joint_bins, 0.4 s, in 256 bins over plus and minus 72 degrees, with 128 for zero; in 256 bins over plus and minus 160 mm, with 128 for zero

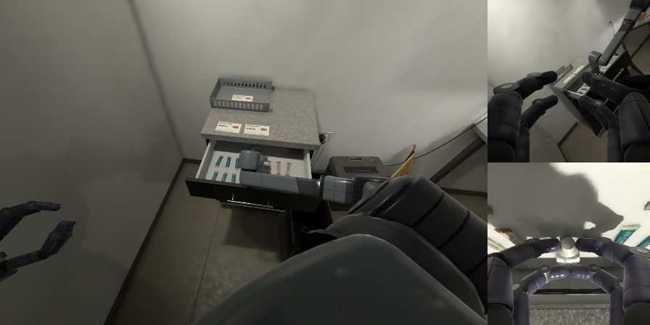R joints 8 50 -40 90 4 -62 0, 639 -498 23, 44 -45 -78, 71 70 -1, 19, tips 23 -20 156, 22 19 155, -22 10 154, -22 -10 154. L joints 0 14 21 111 106 -94 -9, 560 188 360, 19 -98 -1, -81 -15 -57, 36, tips 22 27 176, 22 -28 176, -22 -27 176, -22 27 176. Torso joints 721. Camera 113 -47 812, 53 -39 -75, -59 -80 0

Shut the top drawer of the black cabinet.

127 132 130 135 131 124 126 57 128 124 128 128 132 129 128 140 130 128 117 129 128 128 128 128 128 128 128 61 128 128 128 128 128 128 128 128 128 128 128 128 128
